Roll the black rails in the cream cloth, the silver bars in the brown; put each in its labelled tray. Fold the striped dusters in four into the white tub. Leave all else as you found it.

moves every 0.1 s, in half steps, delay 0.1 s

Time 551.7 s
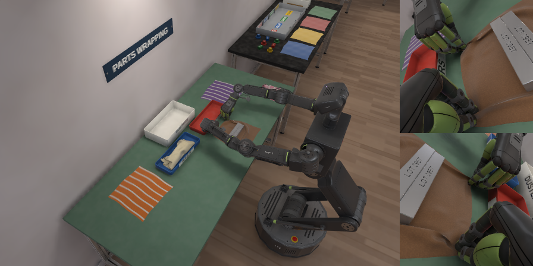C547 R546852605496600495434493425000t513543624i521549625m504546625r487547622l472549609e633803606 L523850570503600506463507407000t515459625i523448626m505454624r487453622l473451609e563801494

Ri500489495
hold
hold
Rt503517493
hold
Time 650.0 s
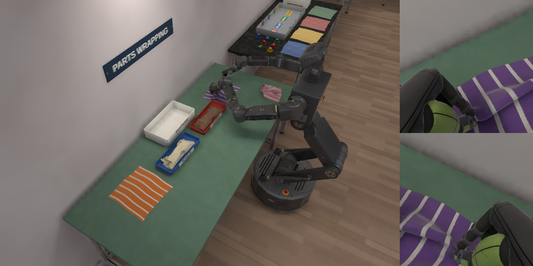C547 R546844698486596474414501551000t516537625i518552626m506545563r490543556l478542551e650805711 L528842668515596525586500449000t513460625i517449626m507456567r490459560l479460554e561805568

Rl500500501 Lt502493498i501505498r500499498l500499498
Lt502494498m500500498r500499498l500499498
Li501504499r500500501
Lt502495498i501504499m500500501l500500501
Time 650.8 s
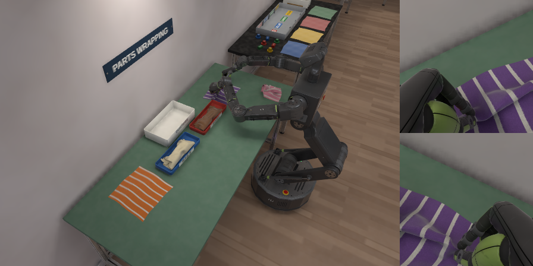C547 R547844698486596474414501551000t516537625i518552626m506545563r490543557l478542552e650805711 L528842668515596525586499449000t513460624i517449626m507456568r490458561l478459555e561805568

hold
Li501503499
Lt502496499
hold
Lt501497499i500500499m500500501l501501500
Lt501497499i500499500m500500502r500501501l501501501
Lt501498499i500498500m500500503r500501502l501501502
Lt501497499m500500503r500501503l500500502
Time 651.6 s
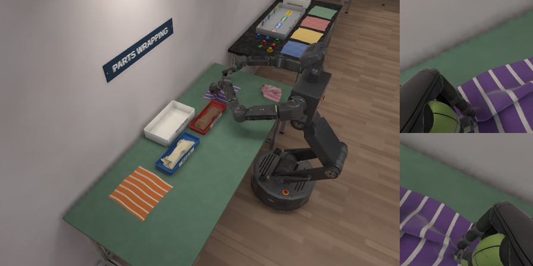C547 R547844698486596474414501551000t516537625i518552626m506545563r490543557l478542552e650805711 L528842668515596525586499449000t513461624i518451625m507456569r490459561l479460555e561805568

Li500498500l500500502
Lt501496499i500499500
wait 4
Lr500500499
hold
Li500498500
hold
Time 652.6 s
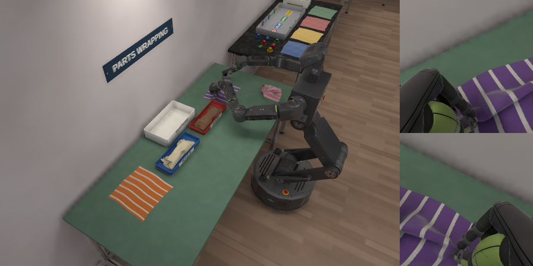C547 R547844698486596474414501551000t516537625i518552626m506545563r490543557l478542552e650805711 L528842668515596525586499449000t513462624i518451625m507456572r490460563l479460558e561805568

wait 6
Li500498500
Lt501497498
hold
Lt501496498m500500499
Lt501495499i500499500m500500498r500500499l500500499
Lt501495499r500499498l500500498
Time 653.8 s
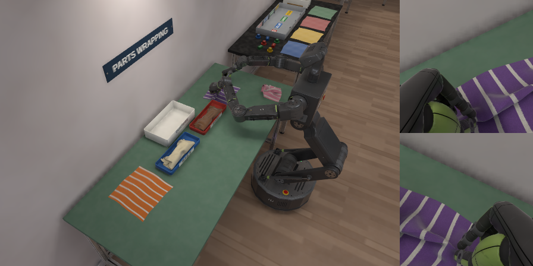C547 R547844698486596474414501551000t516537625i518552626m506545563r490543557l478542552e650805711 L528842668515596525586499449000t513462624i519451625m507456571r490460563l479460558e561805568

Lm500500498
hold
Lm500500499l500499499
Lm500500499r500500499
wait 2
Li500498500
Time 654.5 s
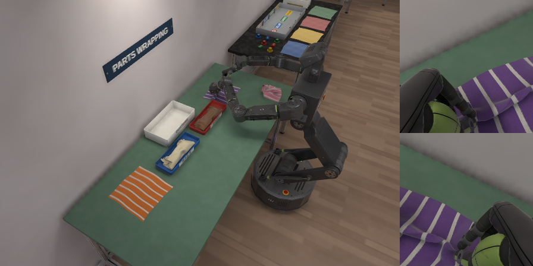C547 R547844698486596474414501551000t516537625i518552626m506545563r490543557l478542552e650805711 L528842668515596525586499449000t513462624i519451625m507456568r490459561l478460555e561805568

Li500498500
Lt501496498i500498500
R502496499 L502496499t501497498i501497500
R503488498 L503488498t500506500i500489502m500500501r500500501l501501501
R505478497 L502478496t500520501i498473503m500500504r500501503l500500502
R505468497 L504468495t500528501i497466502m500500506r500501505l500500502
R507460496 L507462496i497469500l500500502
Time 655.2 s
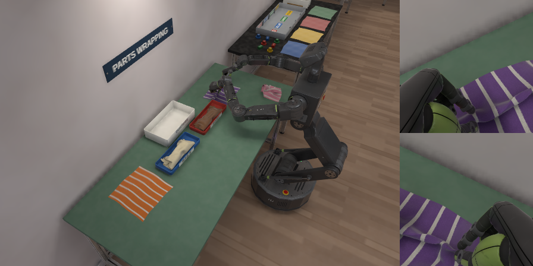C547 R547841698486596474414501551000t516537625i518552626m506545563r490543557l478542552e650804711 L529839668515596525586499450010t513473624i518438628m507456571r490459562l478460556e560804568

R509458495501500502500 L507460496t501512499i498484497l500500502
R509460495 L504462495t501503500i499496498
R507460496 L504460495t501499500i500502499l500500501
R507462496 L505462497l501501501
